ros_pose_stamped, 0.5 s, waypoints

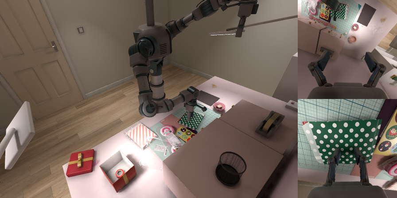R 345 -159 33, 0 -2 -100, -11 -99 2, 41. L 520 -51 587, 0 0 -100, 0 100 0, 96. Base. Camera 529 -957 817, -44 67 -60, 87 49 -9
right_pose: {position: {x: 0.3445, y: -0.1592, z: 0.0333}, orientation: {x: 0.998, y: -0.055, z: -0.001, w: 0.008}}
right_gripper: {position: 0.0405}
left_pose: {position: {x: 0.5198, y: -0.0513, z: 0.5871}, orientation: {x: 0.000, y: -1.000, z: -0.001, w: 0.001}}
left_gripper: {position: 0.0960}
base: {forward: 0.0000, left: 0.0000, turn_left: 0.000}

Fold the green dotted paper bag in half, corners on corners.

right_pose: {position: {x: 0.3473, y: -0.1590, z: 0.0358}, orientation: {x: 0.998, y: -0.058, z: -0.002, w: 0.010}}
right_gripper: {position: 0.0841}
left_pose: {position: {x: 0.5195, y: -0.0511, z: 0.5875}, orientation: {x: 0.000, y: -1.000, z: -0.001, w: 0.001}}
base: {forward: 0.0001, left: 0.0001, turn_left: 0.000}
